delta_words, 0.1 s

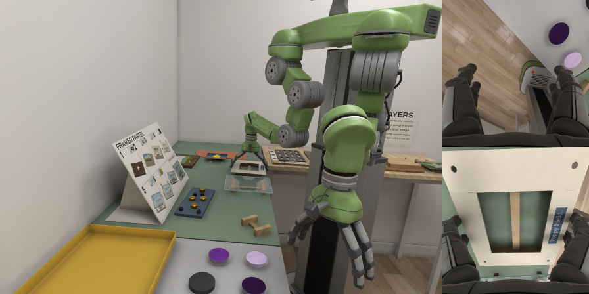R 164 458 1331, 0 100 0, 99 0 -14, 126, tips 18 -91 135, 18 92 135, -18 92 135, -18 -91 135. L 225 339 467, 0 100 0, -60 0 80, 126, tips 18 74 147, 18 -74 147, -18 -74 147, -18 74 147. Base. Camera 478, 1 26 97, 100 -4 0

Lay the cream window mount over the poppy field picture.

R up 8t500506503i500493504m500492504r500508504 L right 0
